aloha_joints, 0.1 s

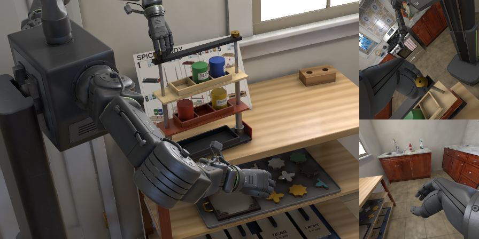R joints 76 102 -125 136 -24 -34 160, 370 -330 303, 46 54 -71, 77 -64 0, 24, tips 13 21 104, 18 58 106, 3 58 105, -11 58 103, -23 60 91. L joints 109 64 -115 100 134 -73 -82, 441 251 423, 0 0 -100, 29 96 0, 23, tips 13 -21 104, 17 -58 106, 3 -56 105, -11 -50 102, -23 -52 92. Torso joints 922. Base. Camera -359 -1280 1234, 41 74 -52, 84 -53 -9
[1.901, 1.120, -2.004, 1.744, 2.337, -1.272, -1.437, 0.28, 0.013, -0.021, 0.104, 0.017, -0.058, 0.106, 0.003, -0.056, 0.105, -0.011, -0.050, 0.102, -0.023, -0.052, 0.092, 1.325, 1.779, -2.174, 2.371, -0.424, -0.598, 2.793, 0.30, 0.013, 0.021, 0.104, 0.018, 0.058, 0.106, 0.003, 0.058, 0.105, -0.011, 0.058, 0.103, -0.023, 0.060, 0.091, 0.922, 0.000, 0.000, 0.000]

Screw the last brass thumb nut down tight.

[1.905, 1.136, -2.008, 1.759, 2.326, -1.242, -1.392, 0.09, 0.013, -0.029, 0.102, 0.017, -0.052, 0.104, 0.003, -0.053, 0.104, -0.011, -0.051, 0.102, -0.023, -0.052, 0.092, 1.325, 1.778, -2.174, 2.371, -0.423, -0.598, 2.792, 0.30, 0.013, 0.021, 0.104, 0.018, 0.058, 0.106, 0.003, 0.058, 0.105, -0.011, 0.058, 0.103, -0.023, 0.060, 0.091, 0.922, 0.000, 0.000, 0.000]
